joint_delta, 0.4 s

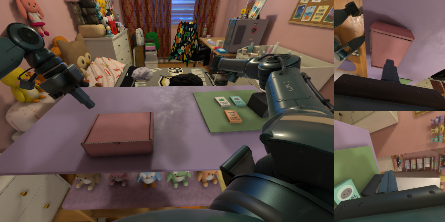R joints 102 65 -126 49 -137 95 18, 364 -787 152, -48 -81 -34, -17 -29 94, 0. L joints 92 1 -69 47 101 -100 108, 534 -47 182, -21 -35 -91, 85 -53 0, 0. Torso joints 398. Base. Head -36 39. Camera 99 -50 437, 63 -46 -63, -59 -81 0

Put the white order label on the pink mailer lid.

R605516569660550582445500 B500500500
